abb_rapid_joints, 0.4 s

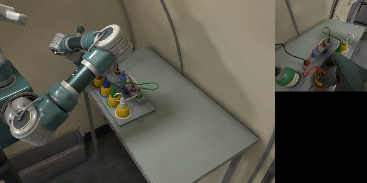R joints 116 1 -105 113 -98 97 20, 456 104 106, 53 32 -79, 23 -95 -23, 2, tips 15 35 124, 16 59 124, 7 46 62, -10 43 56, -20 38 54. Torso joints 628. Base. Camera -13 -707 794, 49 56 -67, 75 -66 0
MoveAbsJ [116.0,1.5,-104.9,113.0,-98.3,97.3,20.2], vmax, fine, tool0;
g_MoveTo 2.3;
Set_thumb [15.4,35.0,123.6];
Set_index [15.8,59.1,124.4];
Set_middle [6.9,45.6,62.1];
Set_ring [-10.1,43.3,55.6];
Set_little [-20.3,38.2,53.9];
Set_torso [628.3];
Set_base [0.0,0.0,0.0];

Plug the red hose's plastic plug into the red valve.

MoveAbsJ [116.0,1.2,-105.2,113.4,-98.6,97.5,20.9], vmax, fine, tool0;
g_MoveTo 0.0;
Set_thumb [16.5,46.2,120.1];
Set_index [17.9,48.9,121.2];
Set_middle [6.9,45.4,61.8];
Set_ring [-10.7,42.8,55.9];
Set_little [-19.5,38.2,54.2];
